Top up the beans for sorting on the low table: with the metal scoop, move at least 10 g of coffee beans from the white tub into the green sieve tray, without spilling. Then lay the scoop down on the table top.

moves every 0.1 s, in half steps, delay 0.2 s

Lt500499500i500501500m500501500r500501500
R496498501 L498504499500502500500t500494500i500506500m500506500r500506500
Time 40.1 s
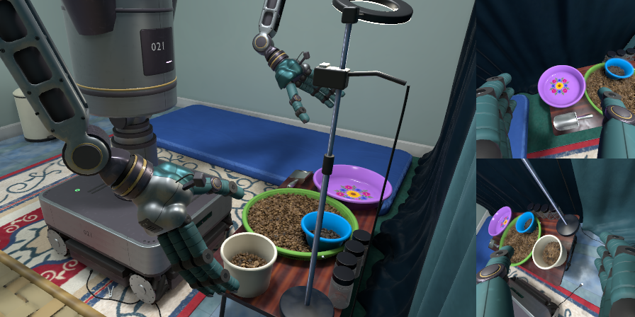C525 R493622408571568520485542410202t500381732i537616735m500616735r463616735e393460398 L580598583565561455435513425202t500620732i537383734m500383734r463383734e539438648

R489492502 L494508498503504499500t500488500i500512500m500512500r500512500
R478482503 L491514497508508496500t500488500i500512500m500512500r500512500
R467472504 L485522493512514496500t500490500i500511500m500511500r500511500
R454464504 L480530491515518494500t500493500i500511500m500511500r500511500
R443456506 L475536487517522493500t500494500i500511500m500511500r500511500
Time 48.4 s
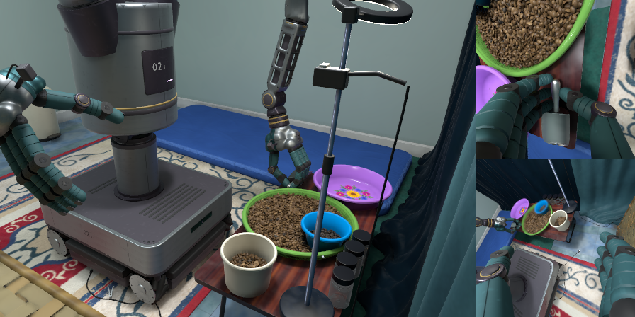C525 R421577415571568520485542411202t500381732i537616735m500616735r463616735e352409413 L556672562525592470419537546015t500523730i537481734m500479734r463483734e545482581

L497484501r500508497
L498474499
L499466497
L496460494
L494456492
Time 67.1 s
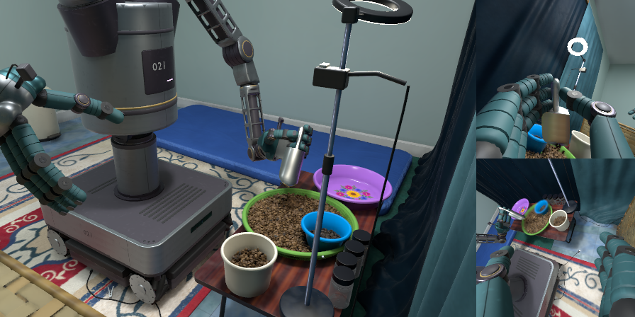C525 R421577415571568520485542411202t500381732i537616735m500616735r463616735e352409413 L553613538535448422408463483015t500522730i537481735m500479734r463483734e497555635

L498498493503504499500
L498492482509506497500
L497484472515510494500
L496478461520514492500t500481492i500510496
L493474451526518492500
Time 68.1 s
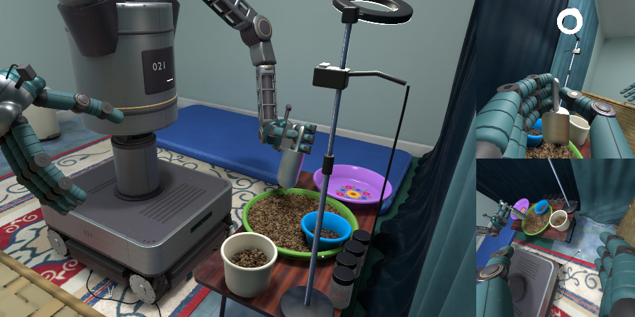C525 R421577415571568520485542411202t500381732i537616735m500616735r463616735e352409413 L550606521519468407404474489015t500522730i537481735m500479734r463483734e518532643

L481474432525520489500
L472480425520518490500e546432463
L464488418516518491500e536454455
L457492414511516491500
L454496411508514490500
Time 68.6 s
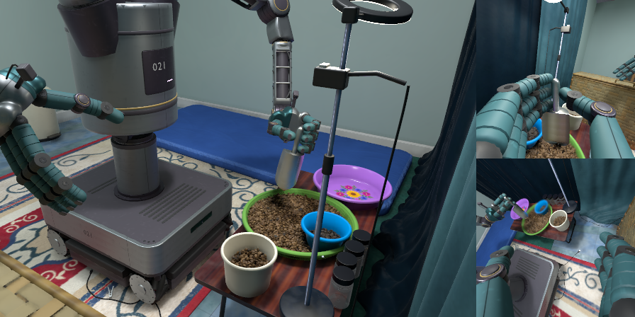C525 R421577415571568520485542411202t500381732i537616735m500616735r463616735e352409413 L545600503501490400401485501015t500522730i537481735m500479734r463483734e533509638

L451496407508512490500
L449498407507512492500e516490440
L450498409507512492500e513490441
L452498412507512492500e514490435
L452496410508512490500e514486433
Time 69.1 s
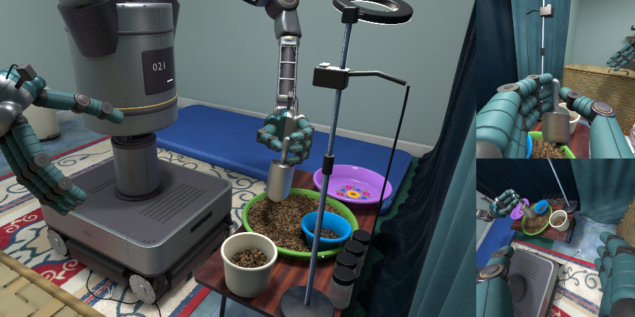C525 R421577415571568520485542411202t500381732i537616735m500616735r463616735e352408413 L532599479488499401401493512015t500522730i537481735m500479734r463483734e539505622

L450498409508512490500e511486430
L450498409507512492500e509486425
L451496407509512492500e507484424
L453498408510510491500e504484425
L452496410508510490500e501484422
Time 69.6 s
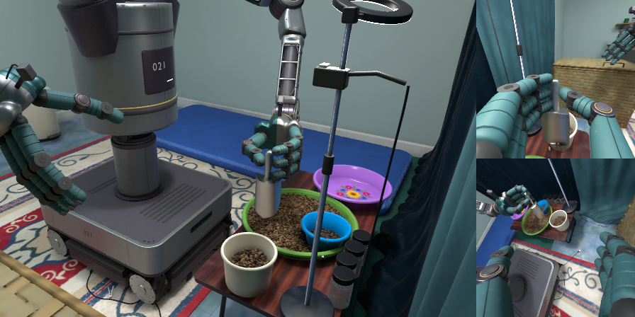C525 R421577415571568520485542411202t500381732i537616735m500616735r463616735e352408413 L519599455476505403403500524015t500522730i537481735m500479734r463483734e541504604

L456498418507510492500e498484423
L462498430506508494500e496484435
L473498449506506494500e497486453
L482498466
L491500482
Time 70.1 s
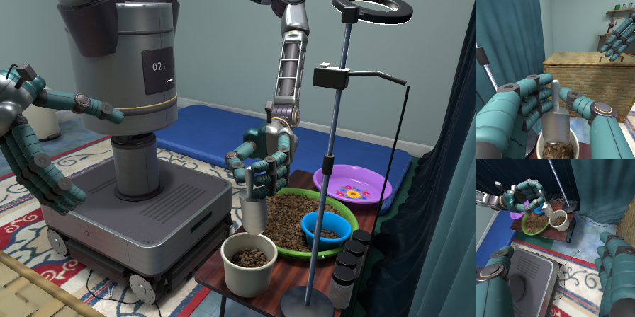C525 R421577415571568520485542411202t500381732i537616735m500616735r463616735e352408413 L506598432467513407406505534015t500522730i537481735m500479734r463483734e541501583

L496500494501500498500
hold
L501500503500500500500
hold
L499500502
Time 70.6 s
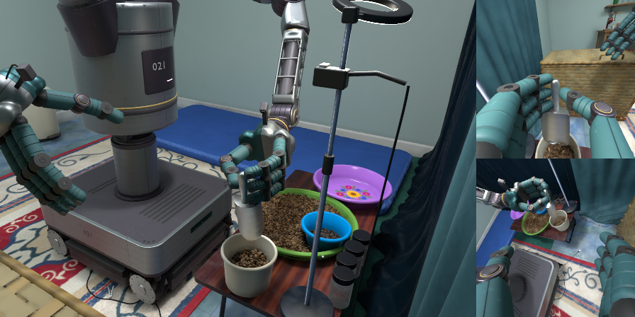C525 R421577415571568520485542411202t500381732i537616735m500616735r463616735e352408413 L503598427466516407407507536015t500522730i537481735m500479734r463483734e540500579

hold
Li500511496r500507498
L501498503
hold
hold
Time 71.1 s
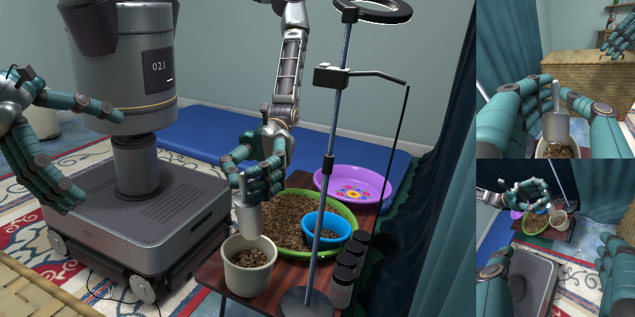C525 R421577415571568520485542411202t500381732i537616735m500616735r463616735e352408413 L503598427466516407407507536015t500522730i537481735m500479734r463482734e540500579

hold
L497506501
L494514498
L492526491497500501500
L492534487495498503500
L491546484495498503500
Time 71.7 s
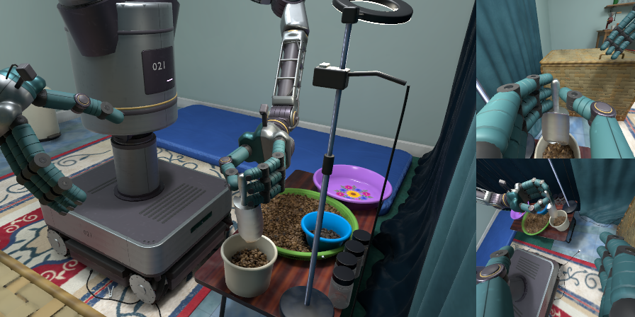C525 R421577415571568520485542411202t500381732i537616735m500616735r463616735e352408413 L503600426465516408407507536015t500522730i537481735m500479734r463482735e540501578

L489554482495498503500
L491560484e467560474
L491560489497498501500
L497556495
L500552500498496499500
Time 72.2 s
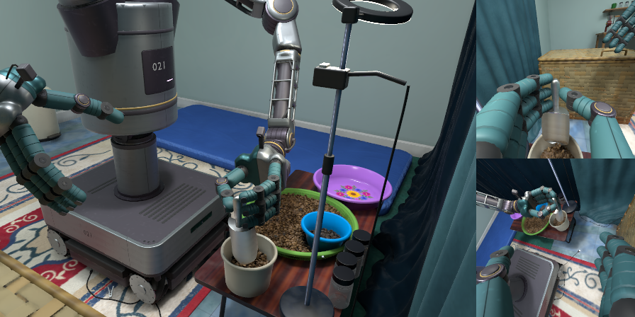C525 R421577415571568520485542411202t500381732i537616735m500616735r463616735e352408413 L500613422464511407407506536015t500522730i537481735m500479734r463482735e532514570

L503546505500496500500
L503542509
L506534508
L504532508
L503528505
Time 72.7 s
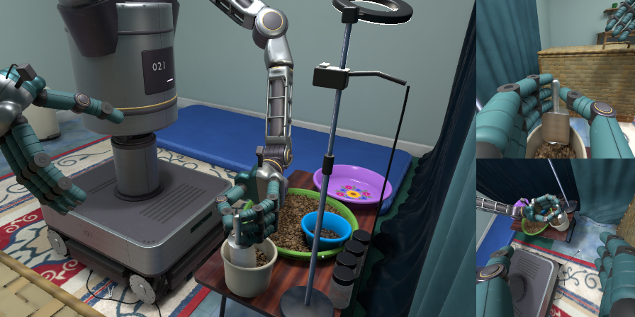C525 R421577415571568520485542411202t500381732i537616735m500616735r463616735e352408413 L501626422465509407407506535015t500522730i537481735m500479734r463482735e524526565

L503526505503498497500e493512502
L503520503506498496500e501502504
L499516502510498495500e510490501
L497512497513500494500e518476498
L496508494515500492500
